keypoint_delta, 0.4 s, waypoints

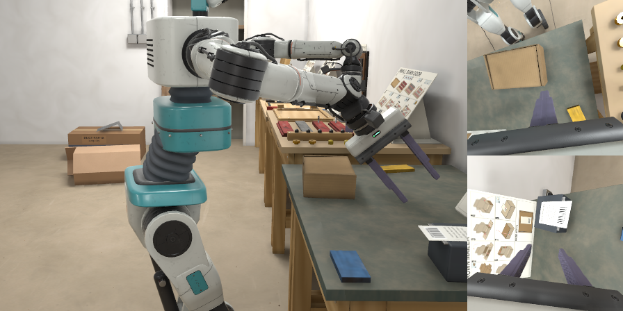R 394 302 999, 66 75 -4, -75 66 5, 70. L 380 284 1572, -2 98 -21, 10 21 97, 0. Base. Camera 1225, 0 23 97, 100 0 0

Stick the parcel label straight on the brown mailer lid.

R440505404509482500518492498 L500500500500500500500500500
